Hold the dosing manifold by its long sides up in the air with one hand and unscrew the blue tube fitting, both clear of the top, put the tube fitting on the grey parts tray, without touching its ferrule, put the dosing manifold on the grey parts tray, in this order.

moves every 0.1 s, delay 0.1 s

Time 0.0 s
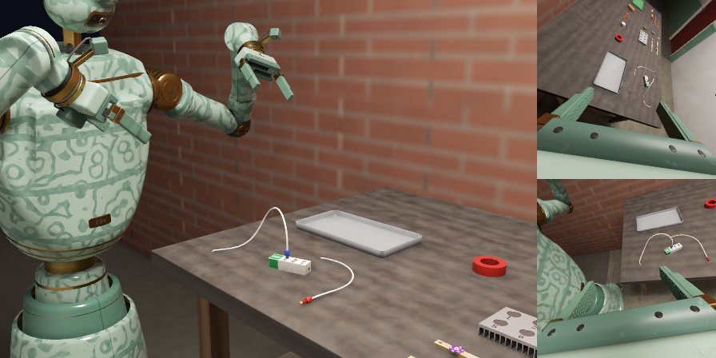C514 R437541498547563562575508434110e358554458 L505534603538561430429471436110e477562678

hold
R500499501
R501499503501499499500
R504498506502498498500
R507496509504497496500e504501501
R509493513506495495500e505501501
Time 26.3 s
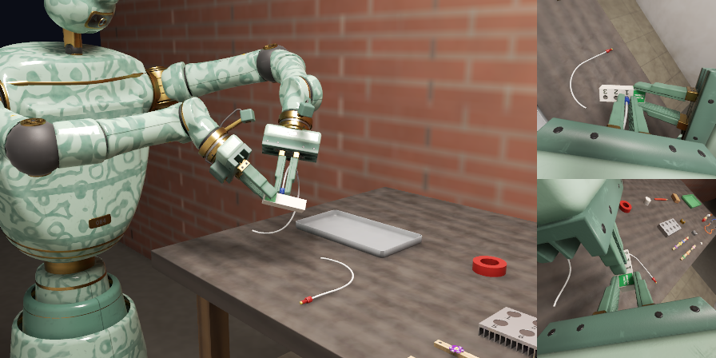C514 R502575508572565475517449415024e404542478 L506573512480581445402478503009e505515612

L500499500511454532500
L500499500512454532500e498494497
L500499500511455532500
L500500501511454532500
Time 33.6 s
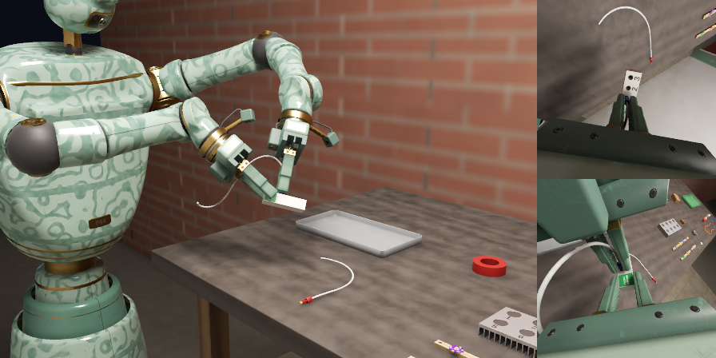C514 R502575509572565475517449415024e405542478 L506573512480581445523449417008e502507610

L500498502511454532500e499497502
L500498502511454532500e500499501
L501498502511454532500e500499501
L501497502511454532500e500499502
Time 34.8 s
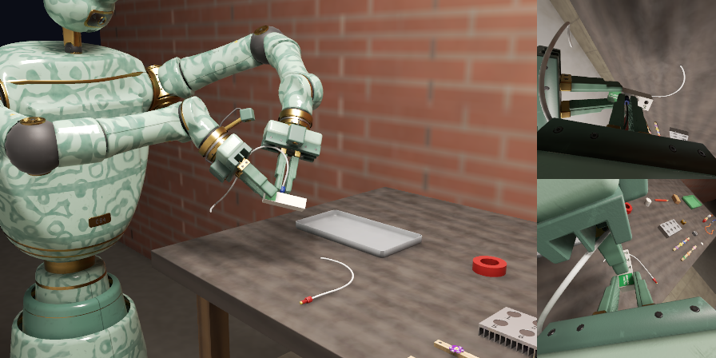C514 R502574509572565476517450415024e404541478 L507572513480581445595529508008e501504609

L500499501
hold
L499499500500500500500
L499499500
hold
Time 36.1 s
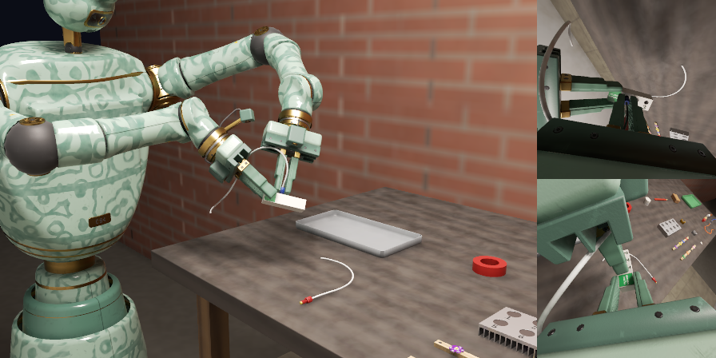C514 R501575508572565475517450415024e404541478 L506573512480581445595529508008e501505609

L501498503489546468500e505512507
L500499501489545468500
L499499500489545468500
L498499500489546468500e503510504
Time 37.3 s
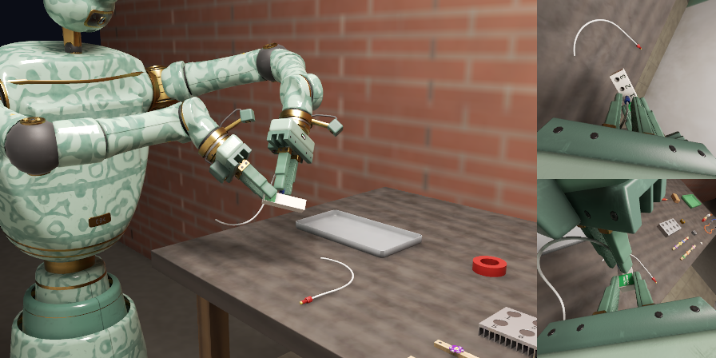C514 R502575508572565475517449415024e404541478 L507573513480581445443445439016e505515613

L499500500489546468500
L499500500489546468500e499496498
L500500500488546467500
L500499500489543470500
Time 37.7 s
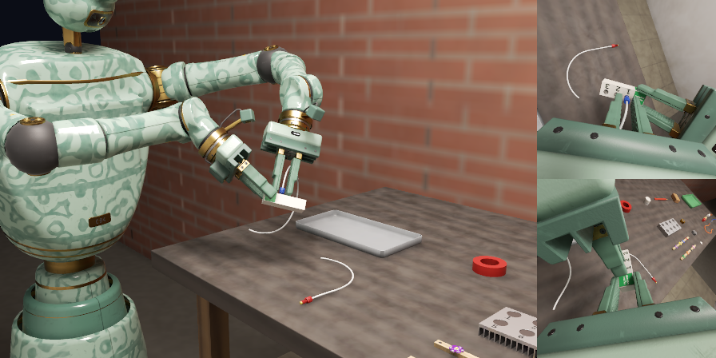C514 R502575508572565475517449415024e404541478 L506573512480581445403476501016e505516613

L499500500493527481500
L499499500497510493500
hold
L500499501500500500483
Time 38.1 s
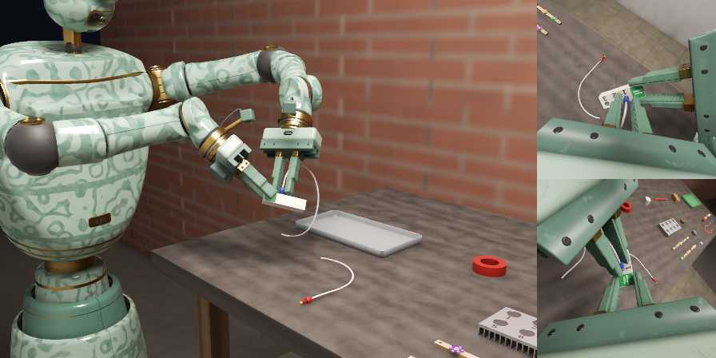C514 R502575508572565475517449415024e404541478 L506573512480581444409506542016e505516613

hold
hold
hold
L499500500501497502500
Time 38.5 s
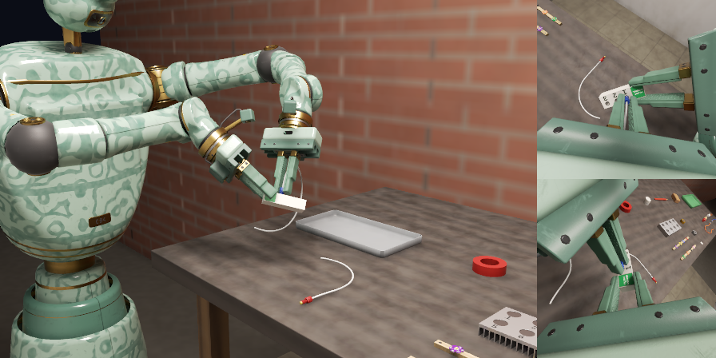C514 R502575508572565475517449415024e404541478 L507573512480581444409506542008e505516613

L499500500505481513500
L499499500509464525500
L499499500511457530500e499497500
L499499501511455532500
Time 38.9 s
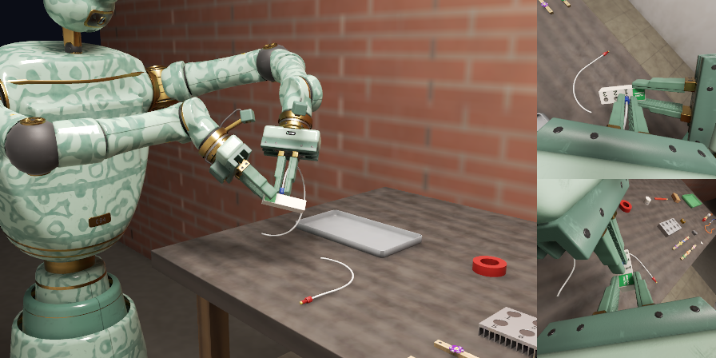C514 R502575508572565475517449415024e404541478 L507573512480581445403493524008e505514612

L500499501511454532500
L500499500511454532500
L499499500511454532500
L500499501511453532500
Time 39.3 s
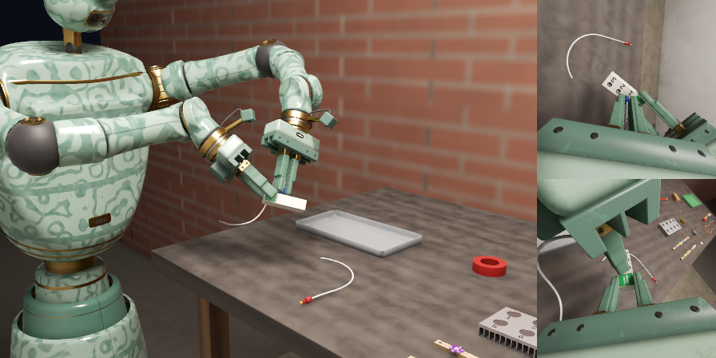C514 R502575508571565475517449415024e404541478 L506573512480581445429449451008e504512612

L500499501511453532500e498493497
L500499501511455532500
L500499501511455532500
L500498501511454532500
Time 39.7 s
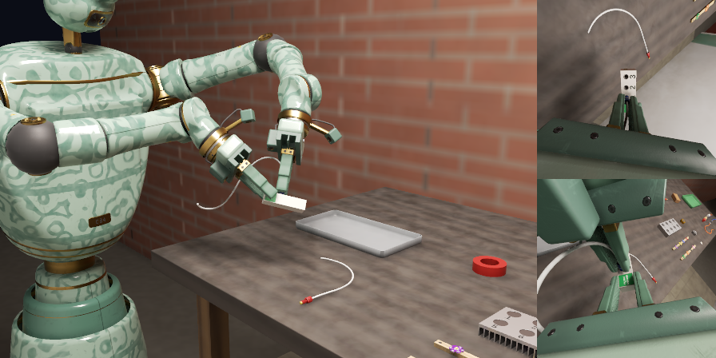C514 R502575508571565475517449416024e404541478 L506573512481581445493443418008e503508611

L500498502511454532500e497492500
L500498502511454532500e499497502
L501498502511454533500e500499501
L501498502511454532500e500499501
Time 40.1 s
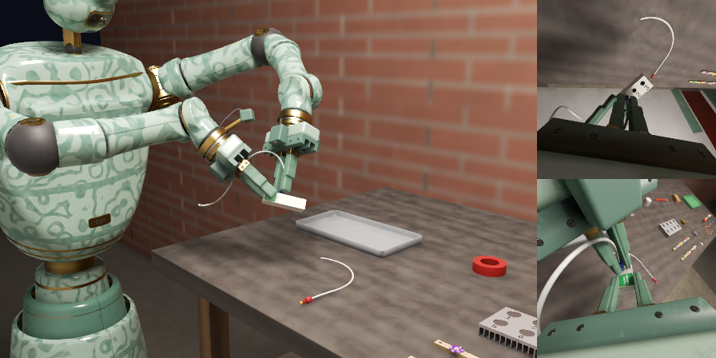C514 R502575509572565476517449415024e404542478 L506573513480581445574476438008e502505610

L500498502511454532500e500499500
L500499503511457530500e500499500
L500498502507472520500
hold
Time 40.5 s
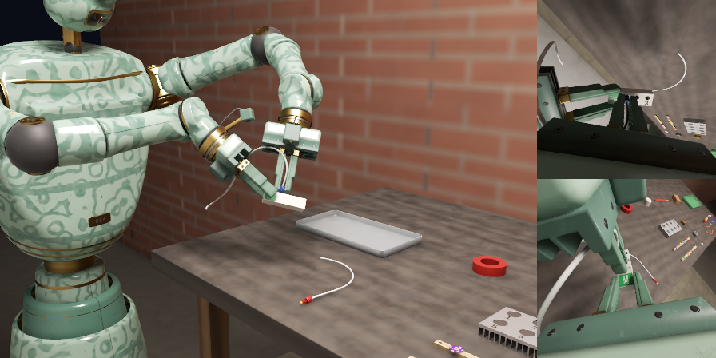C514 R502574509572565476517450415024e404541478 L507572513480581445598522497008e502505610

hold
hold
L500499500500500500500
hold
L499499501
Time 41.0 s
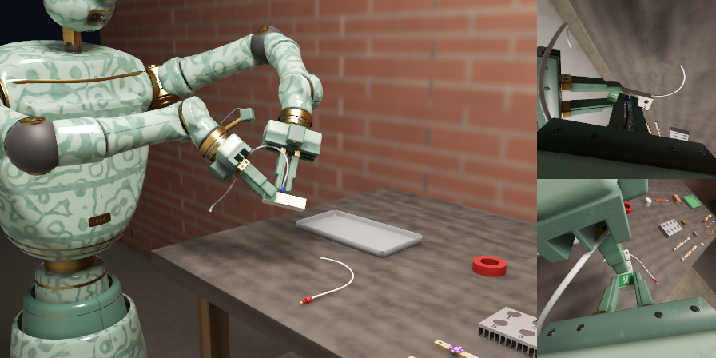C514 R502574509572565476517450415024e404541478 L507572513480581444596528508008e501504609

hold
L499499500500500500500
hold
hold
L500499501
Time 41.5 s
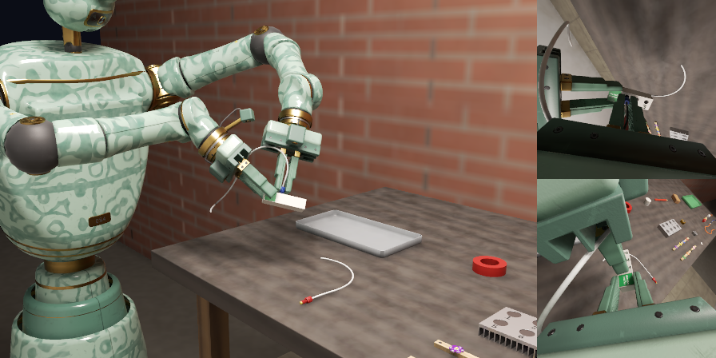C514 R502574509572565475517449415024e404541478 L507572512480581444595529508008e501504609

hold
L500499502498511493510
L500498503494529480508
Re500500500 L500498503490541471500e505511507
L499499501489545468500
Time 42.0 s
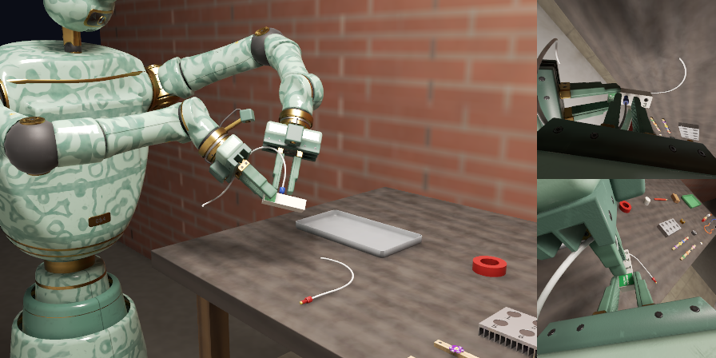C514 R502575508572565475516449415024e404541478 L507572513480581445598517489018e502505610

L499500501489545468500
L499499500489546468500
L499500500489546468500e503510503
L499500500489546468500
